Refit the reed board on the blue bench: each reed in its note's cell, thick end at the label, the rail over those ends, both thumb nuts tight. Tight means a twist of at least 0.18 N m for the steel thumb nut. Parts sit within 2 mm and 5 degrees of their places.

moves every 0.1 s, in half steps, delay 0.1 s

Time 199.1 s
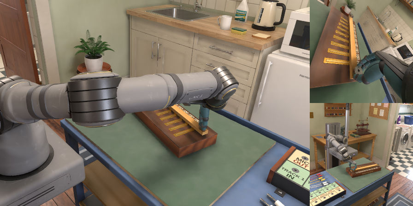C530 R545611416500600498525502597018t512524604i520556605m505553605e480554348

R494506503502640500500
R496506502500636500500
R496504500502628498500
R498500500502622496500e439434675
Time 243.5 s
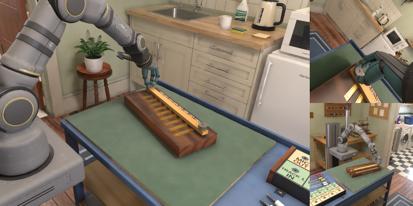C530 R503612486500600499565501576020t505523603i521555605m505556604e451524409

Rt503491500i500508500m500507500
Rt505491501i500508500m500506501
Rt505494501i500505500m500504501
Rt504498501
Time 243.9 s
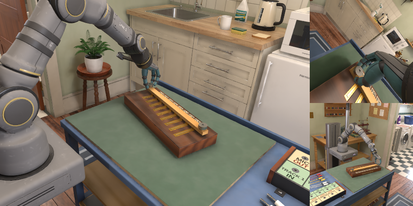C530 R503612486500600499566501576035t509516604i521563605m505563605e451524409

hold
Rt502500500
Rt501500500i499500500
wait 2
R500498498500470500500
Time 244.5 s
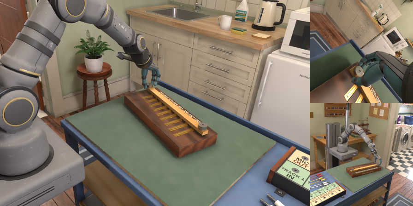C530 R503612486500600499565501576037t512515604i520564605m505564605e451524409

R498496498502442500500
R502494498502418500500
R504490500504414500500t500503500i500498500m500497500
R504490500504436500500t500508500i500493500m500492500
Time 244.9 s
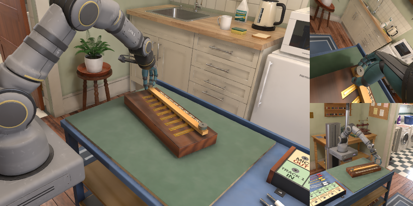C530 R503612486500600499534501594036t512515604i520563605m505563605e465528399

Rt500511500i500489500m500489500
Rt501507499i500498500m500497499
R500498500t501500500i500501500m500499500
Rt501507498i500496499m500495498
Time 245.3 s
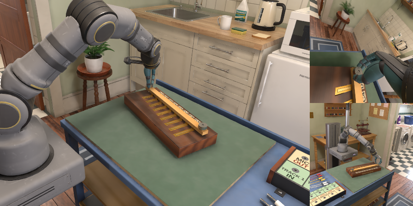C530 R503611486500600500519500598024t513522604i520558605m505557605e470532395

Rt502519494i499489497m499489496
Rt503529489i498485496m499485494
Rt503528489
R500502498t503528488i498487496m500486494
R500504500500504500500
